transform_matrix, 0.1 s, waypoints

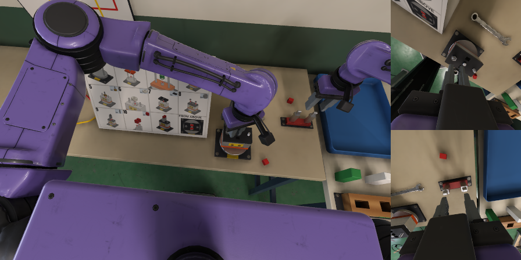R 484 -361 132, 0 0 -100, 0 -100 0, 38. L 355 -89 148, 0 1 -100, 39 -92 -1, 12. Base. Head 6 66. Camera 110 6 680, 41 4 -91, 10 -99 0
right matrix: 1.000 0.002 -0.001 0.484 0.002 -1.000 0.002 -0.361 -0.001 -0.002 -1.000 0.132; gripper: 0.038
left matrix: 0.919 0.394 -0.003 0.355 0.394 -0.919 0.010 -0.089 0.001 -0.010 -1.000 0.148; gripper: 0.012
base: 0.000 0.000 0.000
head: 0.102 1.150

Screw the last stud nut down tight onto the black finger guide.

right matrix: 1.000 0.013 0.000 0.484 0.013 -1.000 0.002 -0.361 0.000 -0.003 -1.000 0.132
left matrix: 0.465 0.885 0.004 0.369 0.885 -0.465 0.000 -0.140 0.002 0.003 -1.000 0.144; gripper: 0.000
base: 0.000 0.000 0.001
head: 0.090 1.137
